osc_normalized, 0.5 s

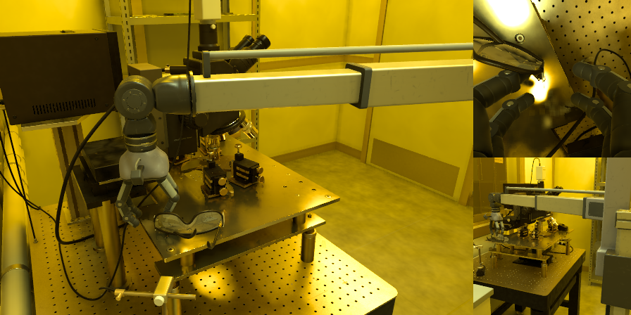R 405 1011 1015, -1 -1 -100, 41 91 -1, 40, tips 19 -28 146, 18 29 147, -18 29 146, -18 -29 147. Camera -242 1179 1406, 80 -46 -38, -51 -86 -1

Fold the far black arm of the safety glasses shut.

[0.030, -0.048, 0.000, 0.000, 0.000, 0.000, 0.30, -0.005, -0.007, 0.006, 0.000, 0.000, 0.000, 0.000, 0.000, 0.000, 0.000, 0.000, 0.000]
